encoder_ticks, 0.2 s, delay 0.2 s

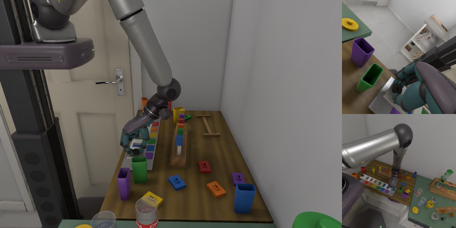R joints 42 75 21 90 131 -63 3, 351 -224 72, 0 -1 -100, -99 -13 0, 17, tips 13 32 123, 24 63 125, 5 64 125, -10 42 56, -22 42 51. Torso joints 947. Camera 438 -843 493, 4 91 -42, 100 -4 1
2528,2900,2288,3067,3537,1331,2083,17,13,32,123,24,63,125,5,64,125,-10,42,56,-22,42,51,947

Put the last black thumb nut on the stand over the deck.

2557,2914,2302,3031,3602,1309,2118,2,17,49,118,23,55,123,5,55,121,-10,42,57,-21,41,52,947
